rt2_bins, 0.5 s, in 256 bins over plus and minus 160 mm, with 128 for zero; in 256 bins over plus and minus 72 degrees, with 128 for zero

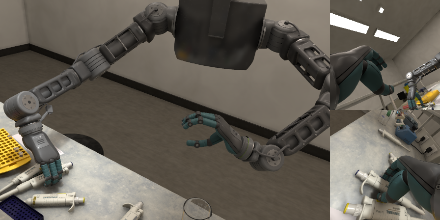R 646 -404 16, 2 -1 -100, 50 87 0, 40, tips 15 19 124, 21 74 125, 4 74 125, -12 75 122. L 572 -16 215, 12 -95 -29, -4 29 -96, 54, tips 15 -12 124, 21 -81 126, 4 -81 125, -12 -82 122. Base. Camera 1255 24 650, -86 -14 -48, -21 97 9

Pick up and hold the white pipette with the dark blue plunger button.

0 127 126 127 128 128 128 217 130 151 122 128 115 126 128 120 126 128 120 127 132 120 128 128 128 128 112 128 128 128 128 128 128 128 128 128 128 128 128 128 128 128
